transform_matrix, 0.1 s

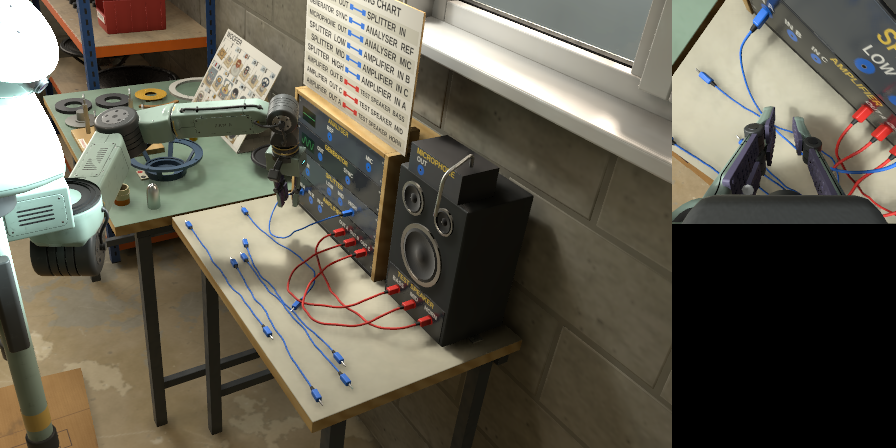R 770 169 121, 17 13 -98, 64 -76 1, 21. Base. Camera 69 -1115 954, 47 71 -52, 86 -51 7
matrix: 0.746 0.644 0.168 0.770 0.630 -0.765 0.135 0.169 0.215 0.005 -0.977 0.121; gripper: 0.021
base: 0.000 0.000 0.000

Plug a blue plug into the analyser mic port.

matrix: 0.626 0.767 0.138 0.760 0.750 -0.641 0.165 0.201 0.215 0.000 -0.977 0.110
